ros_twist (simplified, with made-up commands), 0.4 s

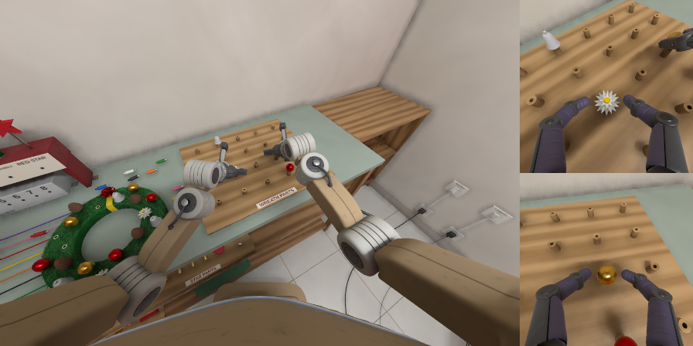R 615 -70 59, 69 15 -71, 22 -98 0, 45, tips 0 -31 146, 0 30 146. L 527 100 52, 69 -16 -71, -22 -98 0, 50, tips 0 33 146, 0 -33 146. Base. Head 0 50. Camera 100 0 541, 64 0 -77, 0 -100 0

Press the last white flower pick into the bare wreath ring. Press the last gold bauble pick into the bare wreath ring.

right_twist: {linear: {x: 0.000, y: -0.001, z: -0.002}, angular: {x: 0.00, y: 0.00, z: 0.00}}
right_gripper: {position: 0.045}
right_thumb: {thumb_x: 0.000, thumb_y: 0.000, thumb_z: 0.000}
right_index: {index_x: 0.000, index_y: 0.000, index_z: 0.000}
left_twist: {linear: {x: 0.001, y: -0.003, z: -0.003}, angular: {x: 0.00, y: 0.00, z: 0.00}}
left_gripper: {position: 0.050}
left_thumb: {thumb_x: 0.000, thumb_y: 0.000, thumb_z: 0.000}
left_index: {index_x: 0.000, index_y: 0.000, index_z: 0.000}
cmd_vel: {linear: {x: 0.000, y: 0.000}, angular: {z: 0.000}}
head: {pan: 0.00, tilt: 0.00}
